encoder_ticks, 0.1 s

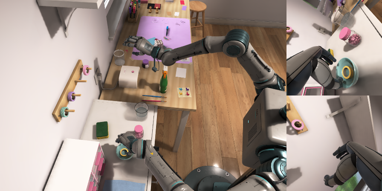R joints 138 -1 -9 86 -18 55 -25, 784 -271 343, 86 -25 -45, 50 24 83, 66, tips 15 7 122, 21 88 123, 4 88 123, -12 89 120, -28 89 104. L joints 102 49 60 93 -98 -29 7, 653 164 74, 33 17 -93, -62 78 -8, 52, tips 15 -13 121, 21 -79 123, 4 -80 123, -12 -81 119, -27 -80 107. Torso joints 785. Camera 423 567 1027, 21 -61 -77, -95 -32 0
3613,2041,1945,3031,1847,2673,1763,66,15,7,122,21,88,123,4,88,123,-12,89,120,-28,89,104,3205,2606,2735,3111,927,1715,2132,52,15,-13,121,21,-79,123,4,-80,123,-12,-81,119,-27,-80,107,785

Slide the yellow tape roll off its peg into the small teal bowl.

3614,2040,1945,3032,1848,2673,1763,67,15,7,122,21,88,123,4,88,123,-12,88,119,-28,89,104,3272,2661,2730,3191,926,1668,2159,59,15,-9,122,21,-85,124,4,-86,124,-12,-87,119,-27,-87,105,785
